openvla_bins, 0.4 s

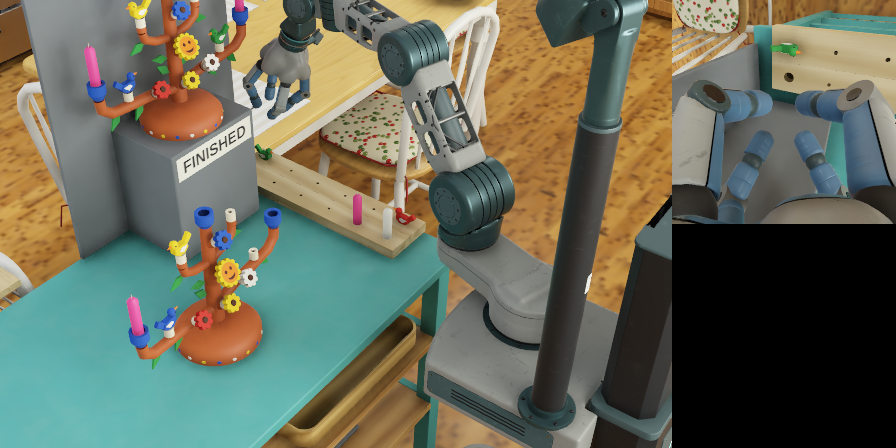R -135 -253 1993, -30 65 70, 14 75 -64, 37, tips 0 -28 157, 28 0 157, 0 28 157, -28 0 157. Base. Camera 2072, -1 -79 -62

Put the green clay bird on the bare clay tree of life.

114 154 193 126 136 133 59 128 128 128 128 128 128 128 128 128 128 128 128 128 128 128
